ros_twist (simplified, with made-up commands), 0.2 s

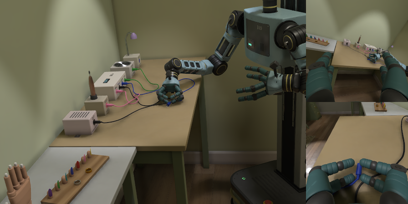R 538 -73 816, 41 74 -53, 88 -48 0, 8, tips 19 -12 109, 19 13 109, -19 14 109, -19 -12 109. L 385 366 1017, 71 -70 -7, -65 -69 32, 112, tips 19 66 131, 19 -66 131, -19 -66 131, -19 66 131. Base. Camera 1049 1565 1528, -24 -90 -38, -95 30 -11

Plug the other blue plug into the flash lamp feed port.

right_twist: {linear: {x: 0.000, y: 0.002, z: 0.000}, angular: {x: 0.00, y: 0.00, z: 0.00}}
right_gripper: {position: 0.000}
right_thumb: {thumb_x: 0.000, thumb_y: 0.019, thumb_z: 0.000}
right_index: {index_x: 0.000, index_y: -0.021, index_z: 0.000}
right_middle: {middle_x: 0.000, middle_y: -0.018, middle_z: 0.000}
right_ring: {ring_x: 0.000, ring_y: 0.021, ring_z: 0.000}
left_twist: {linear: {x: 0.000, y: 0.000, z: 0.000}, angular: {x: 0.00, y: 0.00, z: 0.00}}
left_gripper: {position: 0.112}
left_thumb: {thumb_x: 0.000, thumb_y: 0.000, thumb_z: 0.000}
left_index: {index_x: 0.000, index_y: 0.000, index_z: 0.000}
left_middle: {middle_x: 0.000, middle_y: 0.000, middle_z: 0.000}
left_ring: {ring_x: 0.000, ring_y: 0.000, ring_z: 0.000}
cmd_vel: {linear: {x: 0.000, y: 0.000}, angular: {z: 0.00}}
